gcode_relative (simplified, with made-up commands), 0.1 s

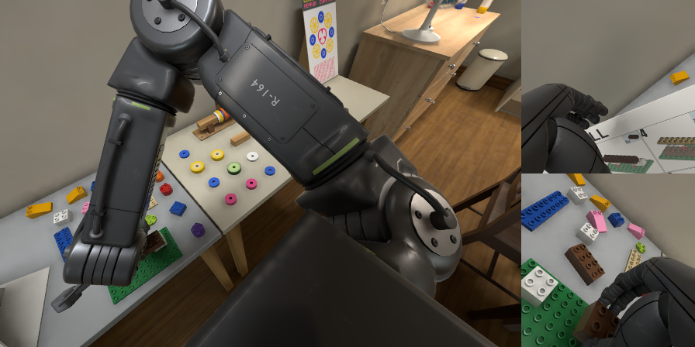R 396 23 75, 0 0 -100, 99 -12 0, 26, tips 13 17 105, 20 56 106, 5 56 106, -9 36 47, -18 35 43. L 488 331 316, 0 0 -100, -100 0 0, 81, tips 13 10 103, 18 -89 104, 3 -90 105, -11 -90 102, -24 -88 86. Base. Head -46 52. Camera 105 -52 520, 43 -45 -78, -72 -69 0

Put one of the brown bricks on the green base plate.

T1 G91 G1 X-0.7 Y-0.4 Z-1.1 A-0.2 B-0.2 C-0.1 S11.1
